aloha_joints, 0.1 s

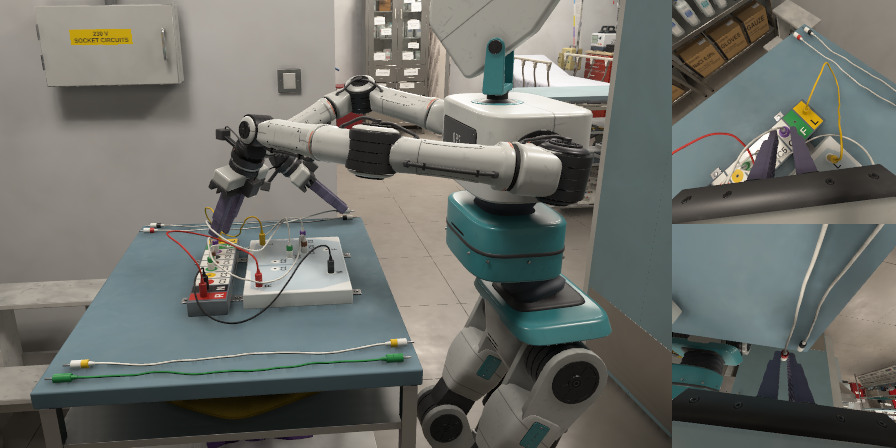R joints 107 46 -127 80 -54 112 -154, 340 -356 51, -73 -4 -68, 3 -100 2, 13. L joints 98 -6 -96 49 -89 63 -160, 642 -115 89, 38 -28 -88, -61 -80 0, 23. Torso joints 333. Base. Camera 530 1158 523, -11 -94 -32, -99 12 -2
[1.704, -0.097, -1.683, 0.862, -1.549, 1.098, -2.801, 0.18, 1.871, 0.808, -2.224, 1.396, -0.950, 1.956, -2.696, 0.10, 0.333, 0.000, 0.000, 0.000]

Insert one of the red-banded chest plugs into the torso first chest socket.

[1.798, -0.017, -1.641, 0.986, -1.522, 1.162, -2.777, 0.18, 2.070, 0.812, -2.183, 1.677, -1.053, 1.947, -2.571, 0.00, 0.333, 0.000, 0.000, 0.000]
